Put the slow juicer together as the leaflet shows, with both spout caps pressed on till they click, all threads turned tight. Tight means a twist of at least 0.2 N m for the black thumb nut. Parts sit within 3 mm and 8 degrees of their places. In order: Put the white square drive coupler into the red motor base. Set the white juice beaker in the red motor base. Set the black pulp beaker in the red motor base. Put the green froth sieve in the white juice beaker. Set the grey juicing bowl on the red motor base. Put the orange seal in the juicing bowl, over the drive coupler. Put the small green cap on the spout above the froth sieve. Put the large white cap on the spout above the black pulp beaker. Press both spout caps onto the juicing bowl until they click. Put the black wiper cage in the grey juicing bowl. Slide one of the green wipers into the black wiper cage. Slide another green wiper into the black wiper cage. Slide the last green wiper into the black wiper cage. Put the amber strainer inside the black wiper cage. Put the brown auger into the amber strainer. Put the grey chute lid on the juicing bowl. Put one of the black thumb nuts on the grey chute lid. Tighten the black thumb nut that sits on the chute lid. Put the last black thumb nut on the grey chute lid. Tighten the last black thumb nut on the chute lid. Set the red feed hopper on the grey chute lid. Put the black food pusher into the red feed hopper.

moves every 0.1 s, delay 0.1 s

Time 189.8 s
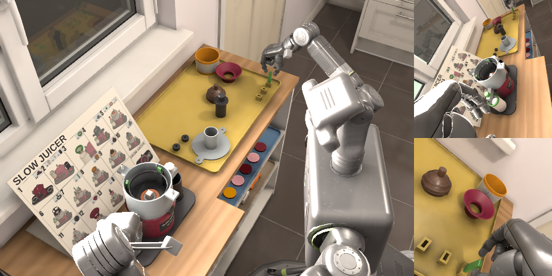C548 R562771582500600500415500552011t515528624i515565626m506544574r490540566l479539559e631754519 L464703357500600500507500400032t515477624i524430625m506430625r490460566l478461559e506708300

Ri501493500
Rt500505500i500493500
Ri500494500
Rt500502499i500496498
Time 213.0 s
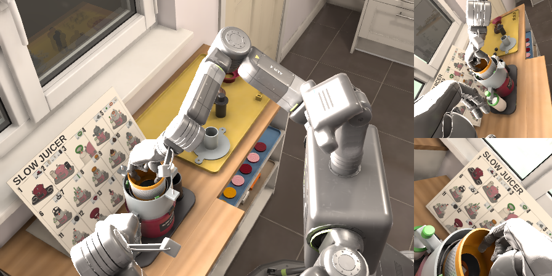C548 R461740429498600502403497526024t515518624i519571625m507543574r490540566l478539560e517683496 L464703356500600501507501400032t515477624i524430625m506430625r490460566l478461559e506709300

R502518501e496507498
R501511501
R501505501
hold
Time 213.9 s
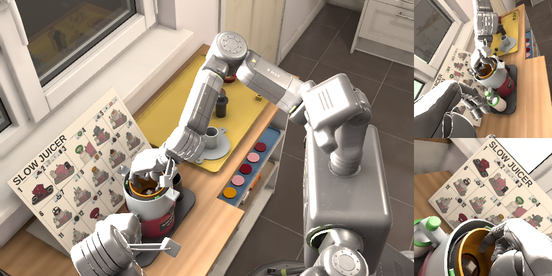C548 R461748429497600502403496526024t515518624i519571625m507543574r490540566l478539560e515687496 L464703356500600501507501400032t515477624i524430625m506430625r490460566l478461559e506709300

R501503501
R501501501
hold
hold
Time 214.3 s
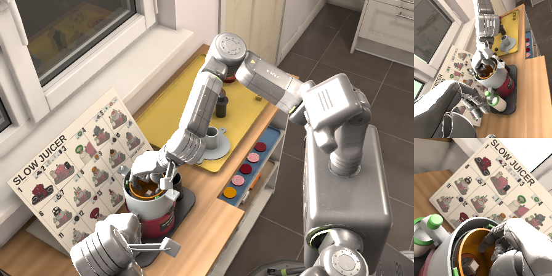C548 R461749429497600502403496526024t515518624i519571625m507543574r490540566l478539560e514688496 L464703356500600501507501400032t515477624i524430625m506430625r490460566l478461559e506709300

Rt499496500i502495500
Rt500506500i503494501
Ri503494501
Rt501506500i501496500
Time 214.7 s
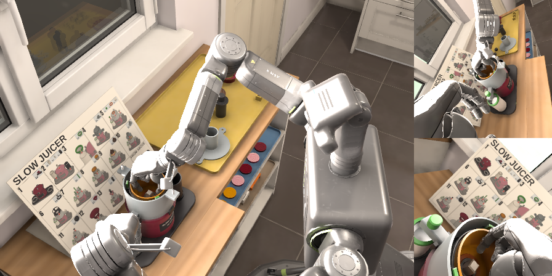C548 R461749429497600502403496526020t514520624i522567626m507543574r490540566l478539560e514688496 L464703356500600501507501400032t515477624i524430625m506430625r490460566l478461559e506709300

Ri499500499
Ri499502499
hold
hold
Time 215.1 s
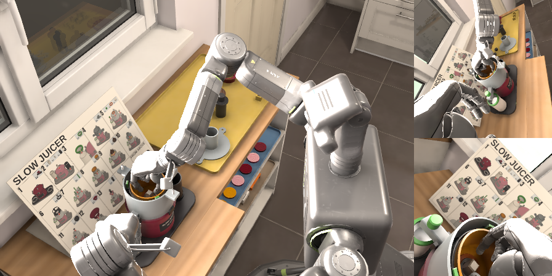C548 R461749429497600502403496526016t515523624i521566625m507543574r490540566l478539560e514688496 L464703356500600501507501400032t515477624i524430625m506430625r490460566l478461559e506709300

hold
R501491501
R501482501
R501474501
R502475501
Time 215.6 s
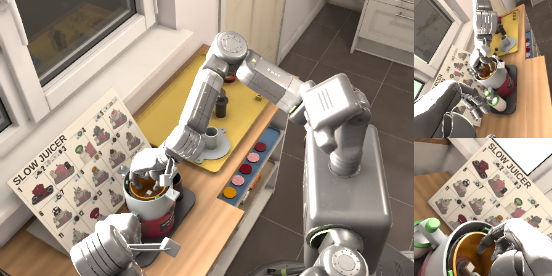C548 R461745429497600502403496526016t515523624i521567625m507543574r490540566l478539560e515686496 L464703356500600501507501400032t515477624i524430625m506430625r490460566l478461559e506709300

R502483501
hold
hold
hold
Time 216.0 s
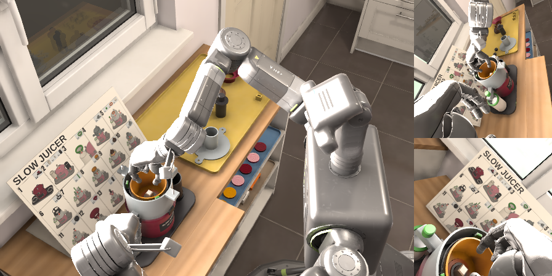C548 R461740429497600502403496526016t515523624i521567625m507543574r490540566l478539560e516684496 L464703356500600501507501400032t515477624i524430625m506430625r490460566l478461559e506709300

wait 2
Rt500496501i500506502m500500504
R501499501t500486502i501517503m499501520
Rt500476501i502530501m498522542
Rt500471498i502530497m499555544
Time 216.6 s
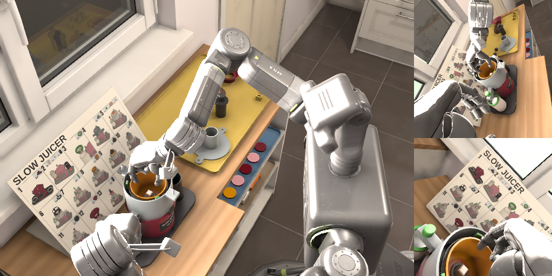C548 R461740429497600502403496526031t515514626i522580628m506543588r490540566l478539560e516684496 L464703356500600501507501400032t515477624i524430625m506430625r490460566l478461559e506709300

Rt500478497m501553528
Ri501513497m502539508
Rt500482496m501518500
Rt500480494i501516496m500508499
